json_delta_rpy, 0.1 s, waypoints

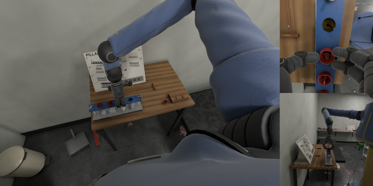R 567 -78 121, 0 1 -100, -99 14 0, 25, tips 0 -26 159, 15 22 160, -15 22 160. Head -22 53. Camera 125 -33 784, 55 -22 -81, -38 -92 0

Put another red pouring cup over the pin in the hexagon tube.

{"arm": {"position": {"x": 0.6, "y": 0.3, "z": -4.2}, "rotation": {"roll": 0.0, "pitch": -0.1, "yaw": 0.0}, "grip": 0.07, "thumb": {"thumb_x": 0.0, "thumb_y": 4.0, "thumb_z": -1.3}, "index": {"index_x": 0.0, "index_y": -3.8, "index_z": -1.0}, "middle": {"middle_x": 0.0, "middle_y": -3.9, "middle_z": -1.1}}, "head": {"pan": 0.2, "tilt": -0.6}}
